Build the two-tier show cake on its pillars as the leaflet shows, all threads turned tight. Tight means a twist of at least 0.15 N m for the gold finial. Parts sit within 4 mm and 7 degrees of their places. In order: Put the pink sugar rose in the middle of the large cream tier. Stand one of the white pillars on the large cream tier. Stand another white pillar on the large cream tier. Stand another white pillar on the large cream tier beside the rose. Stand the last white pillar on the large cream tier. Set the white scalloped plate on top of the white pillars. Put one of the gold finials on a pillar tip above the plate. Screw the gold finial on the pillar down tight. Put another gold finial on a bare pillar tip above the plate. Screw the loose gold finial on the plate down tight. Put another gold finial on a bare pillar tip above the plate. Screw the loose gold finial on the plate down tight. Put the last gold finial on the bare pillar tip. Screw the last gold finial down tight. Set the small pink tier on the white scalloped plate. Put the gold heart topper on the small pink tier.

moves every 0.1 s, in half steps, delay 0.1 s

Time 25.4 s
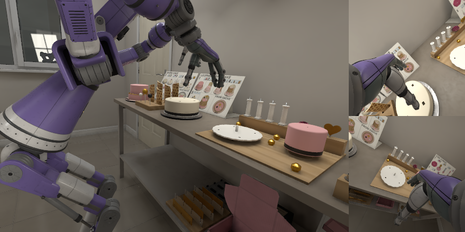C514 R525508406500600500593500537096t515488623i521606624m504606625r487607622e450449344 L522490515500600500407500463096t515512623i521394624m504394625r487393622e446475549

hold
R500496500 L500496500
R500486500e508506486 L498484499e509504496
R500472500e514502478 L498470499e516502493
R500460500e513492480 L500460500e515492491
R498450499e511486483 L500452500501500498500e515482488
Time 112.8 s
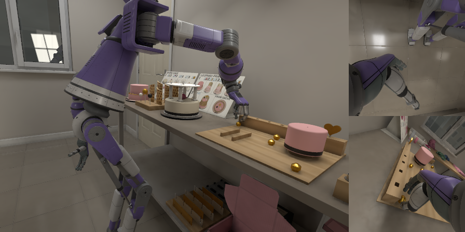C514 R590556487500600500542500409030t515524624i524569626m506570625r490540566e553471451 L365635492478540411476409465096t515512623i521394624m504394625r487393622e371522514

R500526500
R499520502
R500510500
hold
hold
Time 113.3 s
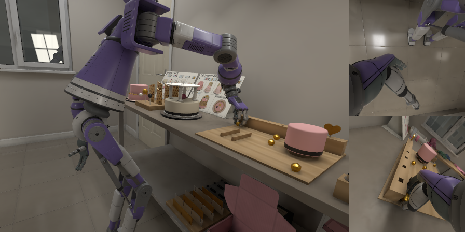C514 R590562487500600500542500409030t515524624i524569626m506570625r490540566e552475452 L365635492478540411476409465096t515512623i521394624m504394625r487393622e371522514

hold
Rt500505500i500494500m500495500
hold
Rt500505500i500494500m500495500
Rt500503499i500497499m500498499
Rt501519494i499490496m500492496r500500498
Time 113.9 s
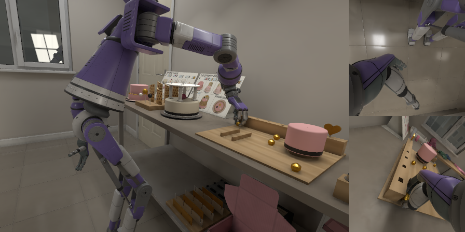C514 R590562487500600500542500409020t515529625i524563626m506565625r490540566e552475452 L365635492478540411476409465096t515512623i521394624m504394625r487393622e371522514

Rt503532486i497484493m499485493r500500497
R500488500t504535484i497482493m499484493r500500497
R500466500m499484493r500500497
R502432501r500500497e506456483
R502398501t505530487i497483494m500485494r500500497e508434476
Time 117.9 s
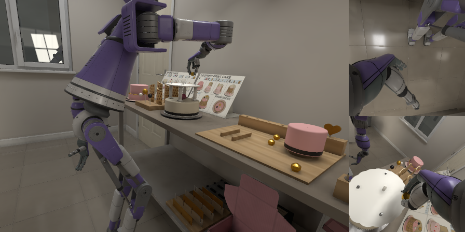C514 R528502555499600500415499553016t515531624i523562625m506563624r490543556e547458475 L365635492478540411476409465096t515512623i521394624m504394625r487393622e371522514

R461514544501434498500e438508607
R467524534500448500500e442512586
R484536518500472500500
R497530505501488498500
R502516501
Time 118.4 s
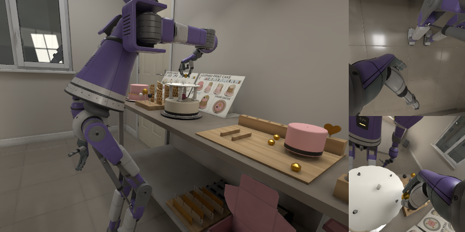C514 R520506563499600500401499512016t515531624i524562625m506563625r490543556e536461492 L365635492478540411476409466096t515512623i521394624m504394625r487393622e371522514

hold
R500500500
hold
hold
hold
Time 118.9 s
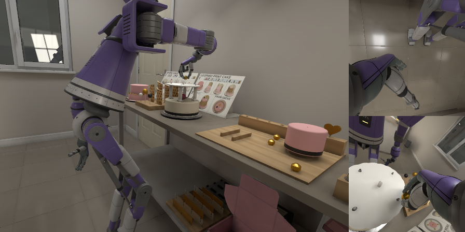C514 R520509563500600500401500511016t515531624i524562625m506563625r490543556e535462493 L365635492478540411476409465096t515512623i521394624m504394625r487393622e371522514

R500510496490500505500
R501518491479500511500
R500522493479500511500
R501522494483500508500
R500520496
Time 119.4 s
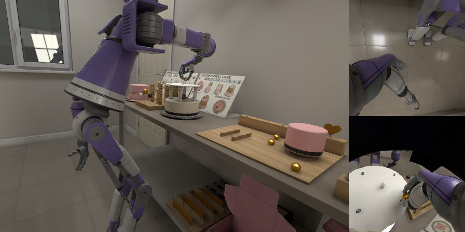C514 R520512562493599488401495511016t515531624i524562625m506563625r490543556e529465499 L365635492478540411476409466096t515512623i521394624m504394625r487393622e371522514

R499516497
R500512500
hold
Ri498490496m500493497
Rt502517494i498489496
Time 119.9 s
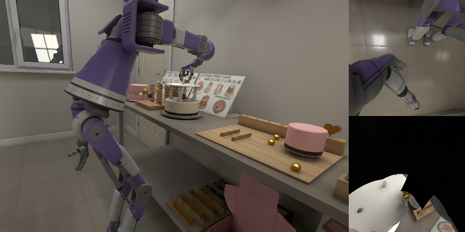C514 R520515561492599486401494511016t515531624i524562625m506563625r490543556e528466500 L365635492478540411476409465096t515512623i521394624m504394625r487393622e371522514

R500502500498504499500t502518494
R501502498498532499500t502520493i498488496m500492497
R501502498500562500500t502523491i498487495m500490496e576502415
R502502497502580501500
R501502498500596500500e574488388
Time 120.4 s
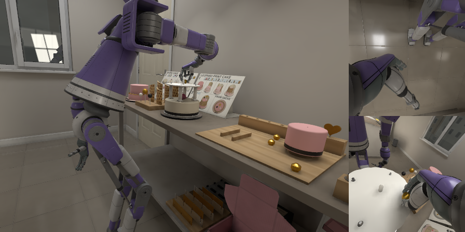C514 R520515561489599489411495546016t514532623i524562625m506563624r490543556e540466486 L366635492478540411476409465096t515512623i521394624m504394625r487393622e371522514

R499502497500610500500t504523492i497486495
R498500496501600503500e543448409
R498500499503584502500
R499502502502572501500t504521493i498487496m500491497e502416473
R498502499502564501500t503520493i498488496
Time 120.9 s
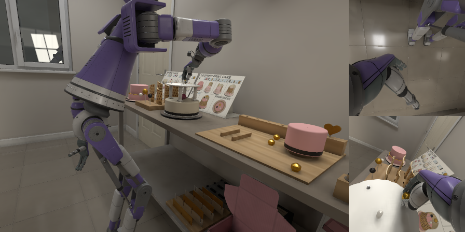C514 R520515561485599501475495597016t515531624i523562625m506563624r490543556e549452467 L365635492478540411476409465096t515512623i521394624m504394625r487393622e371522514

R498502499502556501500t502519494i499489496m500493498
R498502499500550500500t502517494i499490496e480440509
R498502499499548502500t502516495m500494498e496492502
R500502500499550502500t503515495i498491497e510528495
R500504500500562500500t504517494i498490496m500492497e513558506
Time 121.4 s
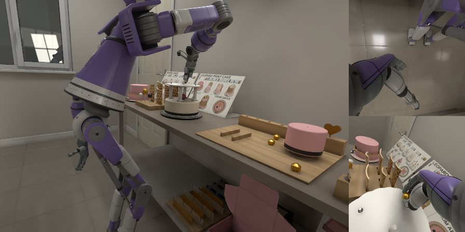C514 R520515561486599508521495598016t514531624i524562625m506564625r490543556e547442468 L365635492478540411476409465096t515512623i521394624m504394625r487393622e371522514

R499502502500586500500t504519494i497489496m500491497
R499502502500604500500t504522492i497487495m500490496
R499502502501614498500t503524491i497486495m500490496
R499502502499618497500m500490496e441508602
R501502503498620499500
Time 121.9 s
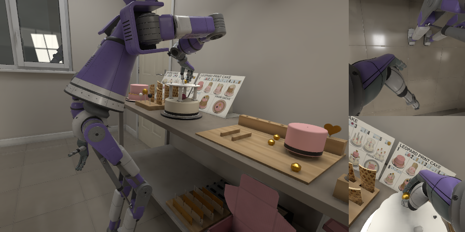C514 R520515562497599516585494552016t515531624i523561625m506563624r490543556e544449478 L365635492478540411476409465096t515512623i521394624m504394625r487393622e370522514

R501500503498620499500t504525491e435564594
R500502500498622499500t504524491i498487495e431586584
R498502499497620501500t505522492i498488496m500491497e421542578
R497504498496620500500t504521493i499489496m500492497e405482573
R498502499498600499500t504520493e416472559
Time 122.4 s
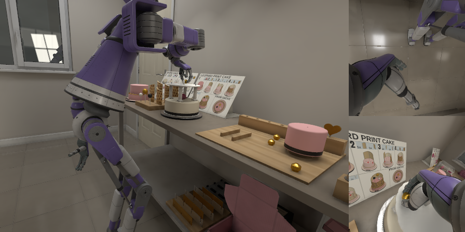C514 R521515562512599510585495448016t515531624i523562625m506563625r490543556e526460502 L365635492478540411476409465096t515512623i521394624m504394625r487393622e371522514

R499500502501556498500t503519494
R500500500500518500500t503518494i498490496m500493497
hold
Rt503517494
Rt504519494i497488496m499492497
R501500498500496500500t502512497i498493498m500495498
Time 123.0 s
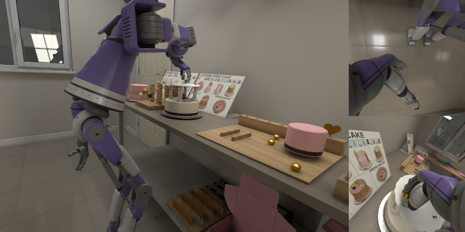C514 R520515562516599504561494421016t515531623i524562625m507564625r490543556e514457510 L365635492478540411476409465096t515512623i521394624m504394625r487393622e371522514

R501502498500492500500t500502500i500499500m500499500
R501502498499472502500t500499500i501501500m501501500e522500488
R501502498498432503500t500499500i501501500m500502500e554508465
R503502499498398503500t500499500i500502500m500503500e577510444
R501500498498386503500t499498500i500502500m500503500e583508431
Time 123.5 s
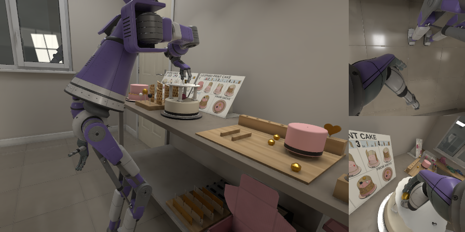C514 R520515562512599508584494447021t516529624i525563625m507565625r490543556e525458503 L365635492478540411476409466096t515512623i521394624m504394625r487393622e371522514

R501498498498384503500t499497500i500503500m500503500e581502423
R501500498496382502500m500501500
R500498500494384501500
R500498500494384501500i500502500r500500501
R500500500496382500500t500499500m500501500r500499505
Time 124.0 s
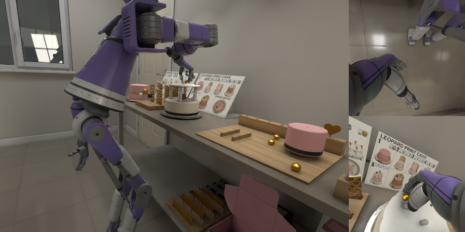C514 R520515562500599511592496539026t515526624i525566625m506568625r490543556e540457486 L365635492478540411476409465096t515512623i521394624m504394625r487393622e371522514

R501500498497386501500i499502500r500499505
R501500498497394501500r500499505e527496434
R502498501498408499500t500499500r500499505
R502498504499418497500r500499504
R501502503500422500500r500499503
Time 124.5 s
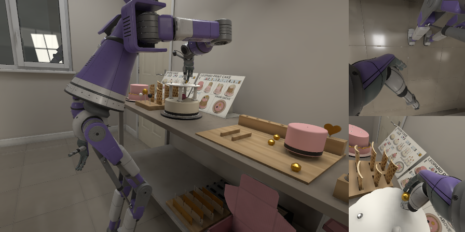C514 R520515561495600503517498598029t515525624i524569625m507569625r490541563e550456467 L366635492478540411476409465096t515512623i521394624m504394625r487393622e371522514

R501500503500422500500
R502498501501422498500e497546517
R500498500500418496500e488566530
R500500500500408496500
R499500502502398497500
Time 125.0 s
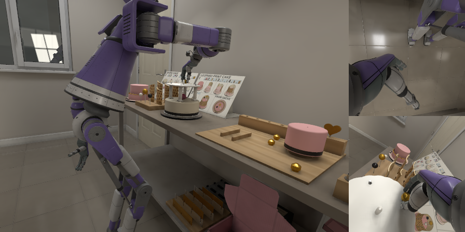C514 R520515561496600499448499585029t515525624i524569625m507569625r490540566e549466470 L365635492478540411476409466096t515512623i521394624m504394625r487393622e371522514

R499502502502388497500
R499502502505390496500
R497500501504426498500
R500498500501470498500
hold
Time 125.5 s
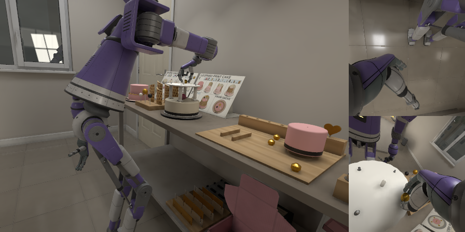C514 R520515562499600500401499514029t515525624i524569625m507569625r490540566e537470490 L365635492478540411476409466096t515512623i521394624m504394625r487393622e371522514

hold
R500502500
hold
Rt500504500i500495500m500496500
hold
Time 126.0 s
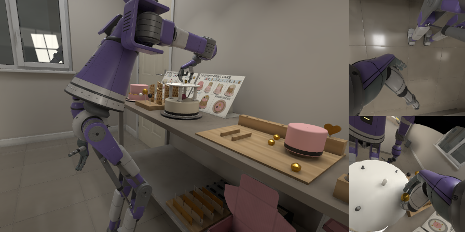C514 R520515561500600500401500511029t515525624i524569625m507569625r490540566e536470491 L365635492478540411476409465096t515512623i521394624m504394625r487393622e371522514

Ri500495500m500496500
Rt500503500i500497500m500496500
Rt500499500i500499500m500499500
Rt501513497i499493498m499495498r500500499
Rt503529489i498486495m499488494r500500497
Rt505540481i497480492m499482491
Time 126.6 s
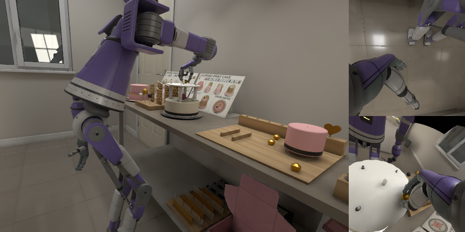C514 R520515561500600500401500511018t515530624i524562625m506563625r490540565e537470491 L365635492478540411476409465096t515512623i521394624m504394625r487393622e371522514

R500500500500522500500t505536482i497481492r500500497e518496478
R502500501498568499500t505535484i496480492r500500497
R503500499498600499500t504531486i496482493m500483493
R501500498500606500500t504528488i497484494m500486494r500500497e551488407
R498500499503606499500t504524491i498486496m499488496
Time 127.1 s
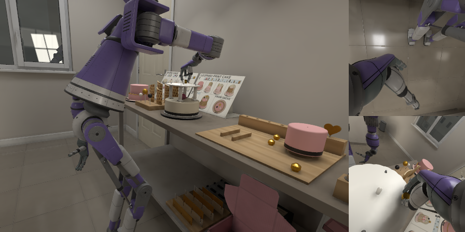C514 R521515561501600499425501566016t514532624i524562625m507563624r490540560e546469475 L365635492478540411476409465096t515512623i521394624m504394625r487393622e371522514

R498500499503596499500t504520493i498489496m499490496r500501497
R498500499502588501500t503516495i498491497m499492497
R500500500500586500500t503511497i499493498m500494498r500501498e506474487
R500500500500588500500r500501499
R500500500500590500500t503513496r500501499
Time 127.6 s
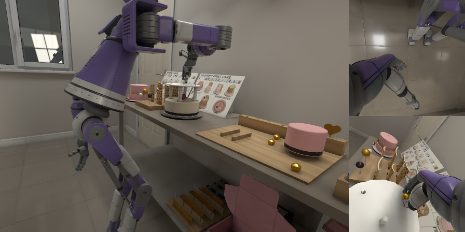C514 R520515561501600499491501600017t514530624i524562625m506563625r490541557e550462467 L365635492478540411476409465096t515512623i521394624m504394625r487393622e371522514

R500502500500594500500t503516495i498491497m500492497r500501499
R499502502500608500500t503518494i498490497m500491497r500501499
R499500502500616500500t503520493i498489496m500490496e460496579
R499500502500620500500t504521493i498488496
R500500500498620499500e439502591
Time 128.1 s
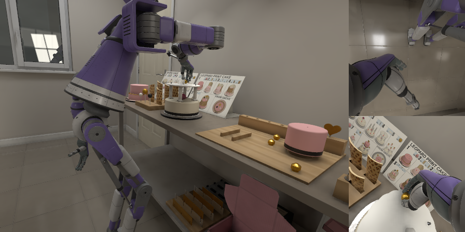C514 R520515561500600500575500566016t514531624i524562625m507563625r490543556e545461479 L365635492478540411476409465096t515512623i521394624m504394625r487393622e371522514

R500502500498620499500i497489496e431502589
R499500502498620499500
R497500501498618499500t504519494i498490497m499492497e427498572
R498502499498618499500e424474566
R500500500498618499500e420462556
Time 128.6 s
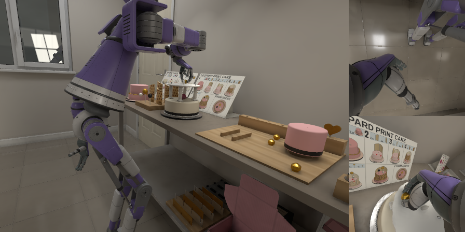C514 R520515561500600500588500453016t515531624i524562625m506563625r490543556e523460504 L365635492478540411476409466096t515512623i521394624m504394625r487393622e371522514

R500500500500588500500e439472538
R500500500501542498500t503518494
Rt503517495i498490497m500493497
R500500500t503516495i498491497
hold
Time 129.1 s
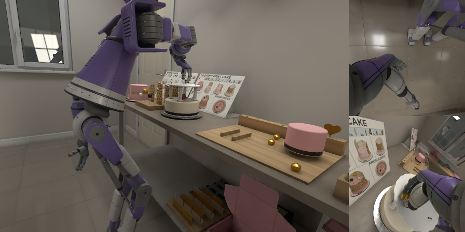C514 R520515561500600500563500422017t515530624i524562625m506563625r490543556e515456509 L365635492478540411476409465096t515512623i521394624m504394625r487393622e371522514

Rt503515496i498492497m500494498
R500500500500496500500t501507498i499496499m500497499
R500500500500490500500t500499500i501500500m499500500
R501500498499462502500i500501500m500501500e528498482
R501502498499420502500t500499500i500502500m500502500e555504464
R503500499502392501500t500499500i500502500m500503500
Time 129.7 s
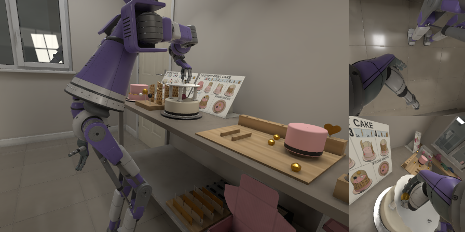C514 R520515561500600499573500431020t515528624i525563626m506563625r490543556e518456508 L365635492478540411476409466096t515512623i521394624m504394625r487393622e371522514

R501500498502386501500t500497500i500503500m500504500e573498439
R500500500500386500500t500496500i500505500r500498504e574510430
R498502499500386500500t500496500m500503500r500497506
R500500500502384501500t500499500i499503500r500497507
R499500497501384503500r500499506
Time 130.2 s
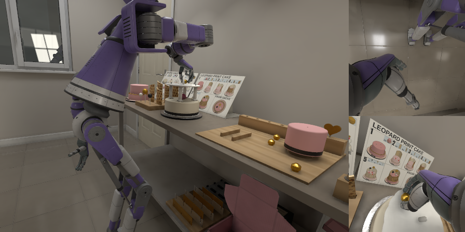C514 R520515561500600500593500538030t515524624i525569626m506569625r490540560e540456487 L365635492478540411476409466096t515512623i521394624m504394625r487393622e370522514

R499500497499384502500
R500500500499382502500r500501503
R500502500501392503500e528504435
R502500501501406503500
R502498501502414501500
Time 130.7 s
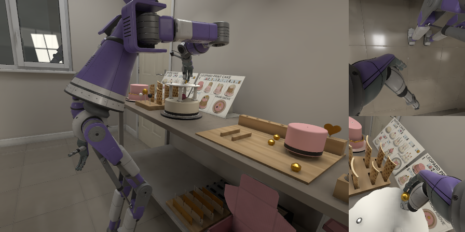C514 R520515561501600499524501597030t515524624i524569626m506569625r490540566e549458471 L365635492478540411476409466096t515512623i521394624m504394625r487393622e371522514

R502502501501420503500
R503500502501420503500
R501500503502416501500e491554523
R500500500500406500500e479568546
R500502500500392500500
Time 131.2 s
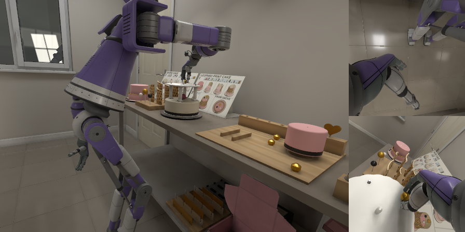C514 R520514561500600500450500586030t515524624i524569626m506569625r490540566e549465469 L365635492478540411476409465096t515512623i521394624m504394625r487393622e371522514

R500502500500386500500
R499500502500388500500
R497500501500424500500
R497498501500470500500
hold
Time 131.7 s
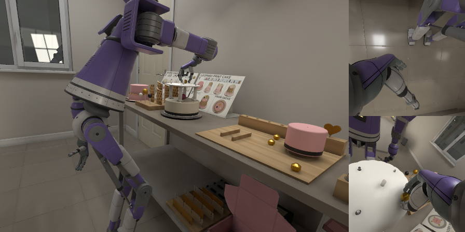C514 R520515562499600500401499514030t515524624i524569626m506569625r490540566e537471490 L365635492478540411476409466096t515512623i521394624m504394625r487393622e371522514

R501500498
Rt500502500i500497500m501499500
Rt500505500i500494500m501496500
hold
Rt500504500i500495500m500496500
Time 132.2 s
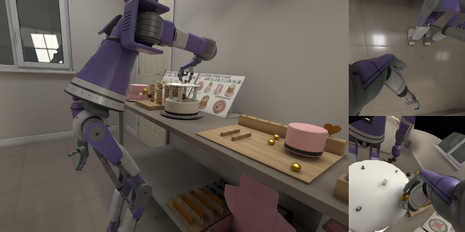C514 R520515561499600500401499511026t515526624i524567626m507568625r490540566e536471491 L365635492478540411476409465096t515512623i521394624m504394625r487393622e371522514

Rt500499500i500499500m499500500
Rt501511497i499494498m499496498r500500499
Rt502522493i498489496m499491496r500500497
Rt502518494i499491497m500493497
R500500500500506500500t502520493i499489496m500491497r500500497
R502500501499544497500t502523491i498487495m500489496r500500497e532500456
R503500499499588497500t503524490
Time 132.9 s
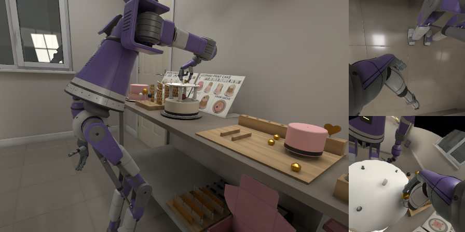C514 R520515561500600500401500513017t515531624i524562625m506564624r490541563e537471490 L365635492478540411476409465096t515512623i521394624m504394625r487393622e371522514

R502500497500608500500t503525490i497487495m500488495r500500497
R499500497502606501500t504528488i497486495m499487494e544484417
R500500500502600501500t505530487i497484494m499485494r500501497
R500500500502594501500r500501497
R500500500500590500500t504528488i498485494m500487494e510474476
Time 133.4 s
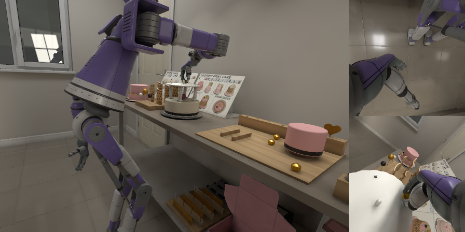C514 R520515561501600499446501584016t515532623i523562625m505564624r490541559e549468470 L365635492478540411476409465096t515512623i521394624m504394625r487393622e371522514

R498500499500590500500t503526489i498486495m500488495r500501498
R500502500500590500500t503524491i498487496
R499502502500596500500t503522492i497489496m501490496r500501499
R499500502500606500500t503521492
R499502502500616500500t503520493m500491497e465498575
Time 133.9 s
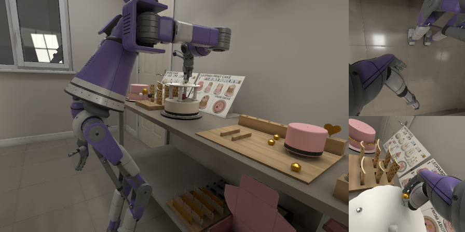C514 R520515561500600499526501597016t515532623i524562625m505564624r490542556e549464470 L365635492478540411476409465096t515512623i521394624m504394625r487393622e371522514

R499502502500620500500t503519493i498490496
R500500500498622499500t503520493m500490496e440504592
R500502500498620499500t503521492i499489496e431482592
R500502500498620499500t503525490i498486495m500488494e428480585
R500500500498616499500t504526489m500487494e429488573
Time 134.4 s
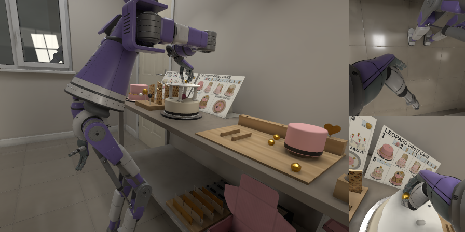C514 R520515561500600500599500512016t515532623i524562625m506564624r490543555e532462496 L365635492478540411476409465096t515512623i521394624m504394625r487393622e371522514

R498500499498616499500e426484567
R500502500498620499500t504527488i497486495e420470561
R500500500500602500500e430472548
R499498502500554500500t504528488i497485495m499486494
R500500500500516500500
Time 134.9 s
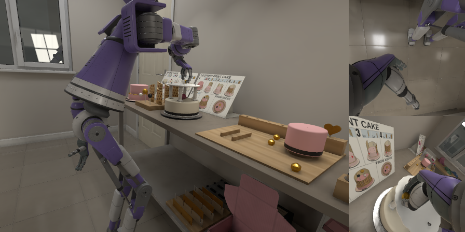C514 R520515561500600500568500427016t515532623i524562625m507564624r490543555e517457508 L365635492478540411476409466096t515512623i521394624m504394625r487393622e371522514

hold
Rt503526489i498486495m499487494
Rt503525490i498487495m499488495
Rt503521492i498489496m500490496
R500500500500494500500t501509498i499495499m500496499
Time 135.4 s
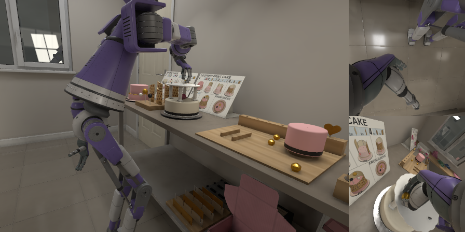C514 R520515561500600500563500422016t515532623i524562625m505564624r490543555e515457509 L365635492478540411476409465096t515512623i521394624m504394625r487393622e371522514

R500500500500486500500t500499500i500501500m501500500
R501500498500452500500t500499500m500501500e532492480
R503502499502412501500t500499500i500502500m500502500e559498461
R501500498502390501500t499499500i500502500m500503500
R501500498500386500500t499497500i500504500m500504500e574506438
